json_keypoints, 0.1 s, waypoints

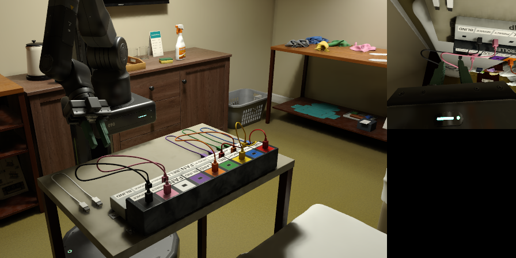R 442 -249 176, 75 -10 -66, -5 98 -21, 28. Base. Camera 1253 -632 566, -70 61 -38, 66 75 0
{"arm": {"points": [352.5, -237.4, 255.0, 443.5, -272.5, 181.2, 441.0, -225.9, 171.4]}, "base": [0.0, 0.0, 0.000]}

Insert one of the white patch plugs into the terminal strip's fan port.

{"arm": {"points": [318.9, -274.9, 168.3, 418.0, -300.1, 101.1, 417.6, -252.4, 99.5]}, "base": [0.3, 0.6, 0.000]}
